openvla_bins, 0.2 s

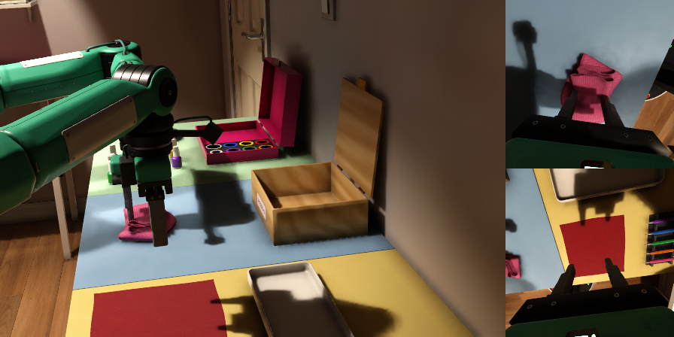R -140 89 944, 5 94 33, 20 32 -93, 58. L -217 89 1279, 4 94 33, -99 9 -14, 46. Base. Camera 1312, -4 -94 -33

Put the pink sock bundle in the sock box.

128 128 128 128 128 128 135 128 138 131 129 129 127 99 128 128 128
